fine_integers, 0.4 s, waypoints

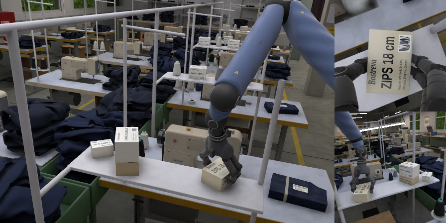R 344 -641 42, -29 -10 -95, -34 94 0, 83, tips 0 -56 177, 15 50 178, -15 50 178. Camera 996 72 670, -45 -81 -38, -88 47 5
34369,-64105,4186,4855,-27942,768,8315,0,-5554,17695,1517,5018,17840,-1517,5005,17806

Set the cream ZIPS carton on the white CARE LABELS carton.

37800,-66780,8072,6244,-27613,1024,6815,0,-3454,17495,1517,3326,17641,-1517,3227,17609
